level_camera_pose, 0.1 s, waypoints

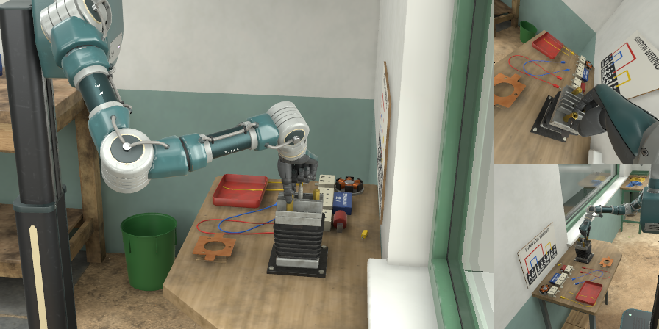R 97 647 1506, 1 100 -1, 29 0 96, 2, tips 16 35 124, 16 59 125, 7 45 63, -10 42 56, -22 41 51. Base. Camera 829, 0 36 93, 100 0 0
R524662627501600499529500596002t500500500i500500500m500500500r500500500l500500500 B500500500

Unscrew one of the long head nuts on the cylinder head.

R524662627501600500457500590001t500518494i503484494r501499501l500500501
